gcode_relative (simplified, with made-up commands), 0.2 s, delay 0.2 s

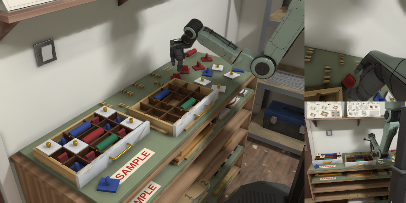R 605 -222 123, 2 -1 -100, 54 -84 2, 31, tips 20 22 149, 20 91 150, 8 52 90, -13 49 79. Base. Camera 392 1222 777, 20 -84 -51, -97 -23 -1

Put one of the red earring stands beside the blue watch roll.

G91 G1 X-7.8 Y-43.2 Z-0.7 A0.4 B0.5 C-8.0 S13.5
M100 (thumb) -0.1 -0.2 0.0
M100 (index) -0.6 -2.9 0.1
